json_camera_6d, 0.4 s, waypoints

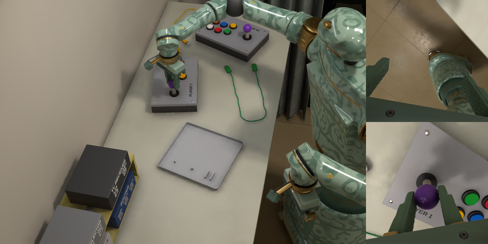R -37 -146 1892, 8 66 75, -66 -53 54, 33. L 298 229 1310, 8 66 75, -26 -71 65, 110. Base. Camera 1426, -8 -66 -75
{"right": {"position": [-0.037, -0.146, 1.892], "rotation": [-0.749, 0.538, -0.387, -0.657, -0.529, 0.537], "gripper": 0.033}, "left": {"position": [0.298, 0.229, 1.310], "rotation": [-0.963, 0.245, -0.113, -0.258, -0.713, 0.651], "gripper": 0.110}, "base": [0.000, 0.000, 0.000]}

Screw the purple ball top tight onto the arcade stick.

{"right": {"position": [-0.038, -0.144, 1.891], "rotation": [-0.072, 0.751, -0.656, -0.995, -0.005, 0.103], "gripper": 0.046}, "left": {"position": [0.298, 0.230, 1.310], "rotation": [-0.963, 0.245, -0.113, -0.258, -0.714, 0.651], "gripper": 0.110}, "base": [0.000, 0.000, 0.000]}
